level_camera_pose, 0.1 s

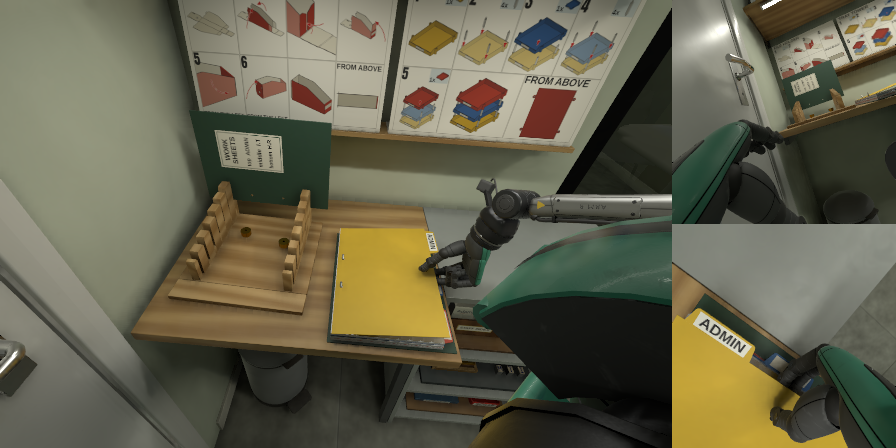R 221 481 428, -81 58 6, 58 81 -5, 11, tips 14 34 124, 23 60 125, 5 60 125, -10 41 57, -22 41 52. L -270 574 -64, 27 59 76, 18 75 -64, 96, tips 15 12 123, 21 -106 124, 4 -106 125, -13 -107 122, -28 -104 102. Base. Head -38 36. Camera 1354, 3 64 77, 100 -5 0
R555620357419558506558581495011t500500500i500500500m500500500r500500500l500500500 L433643234527559576518575436096t500500500i500500500m500500500r500500500l500500500 B500500500 E500500

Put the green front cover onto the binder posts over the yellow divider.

R558620357419558507558581495015t501498500i500503500m501502500r500499504l501498506 L432643234
